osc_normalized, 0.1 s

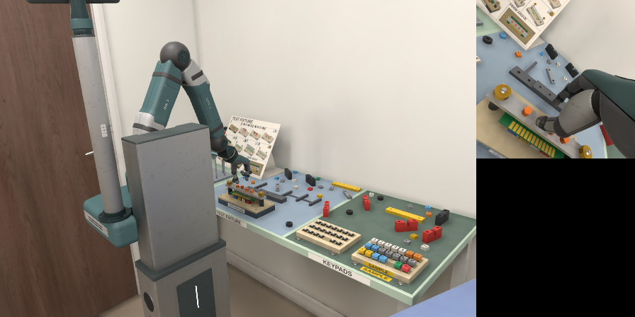R 91 -436 978, 4 -7 -100, -2 -100 7, 15, tips 24 29 125, 15 73 126, 6 44 78. Base. Camera -987 507 1518, 72 -62 -30, -66 -74 -6

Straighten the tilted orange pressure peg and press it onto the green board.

[0.000, 0.000, 0.000, 0.000, 0.000, 0.000, 0.40, 0.043, 0.123, -0.094, 0.031, 0.120, -0.070, -0.007, 0.275, 0.020, 0.000, 0.000, 0.000]
